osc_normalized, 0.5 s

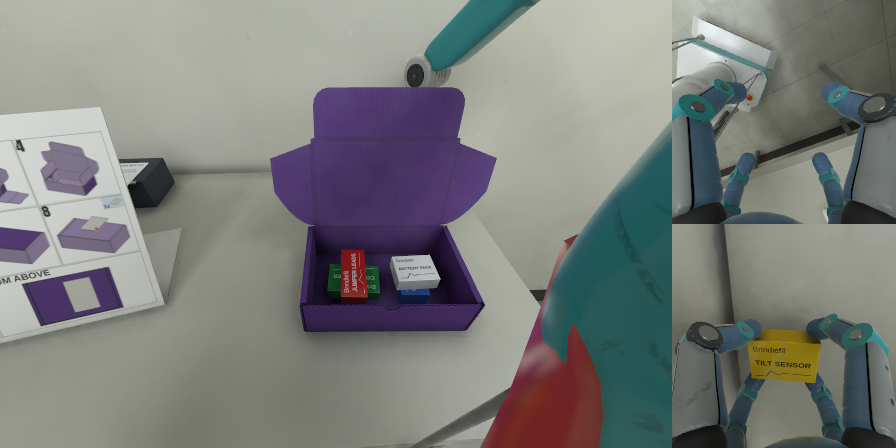R 445 -607 50, 7 -6 -100, -15 99 -7, 55, tips 0 -34 123, 34 0 122, 0 34 122, -34 0 123. L 254 272 120, 0 0 -100, 37 93 0, 84, tips 0 49 123, 48 0 123, 0 -49 123, -49 0 123. Base. Head -44 42. Camera 136 -58 381, 53 -52 -67, -69 -72 0

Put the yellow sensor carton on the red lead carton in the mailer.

[-0.327, 0.058, 0.097, 0.026, 0.077, 0.213, 0.36, 0.000, 0.000, 0.000, 0.000, 0.000, 0.000, 0.000, 0.000, 0.000, 0.000, 0.000, 0.000, 0.000, 0.000, 0.000, 0.000, 0.000, 0.000, -0.33, 0.000, 0.000, 0.000, 0.000, 0.000, 0.000, 0.000, 0.000, 0.000, 0.000, 0.000, 0.000, 0.000, 0.000, 0.000, 0.000, 0.000]
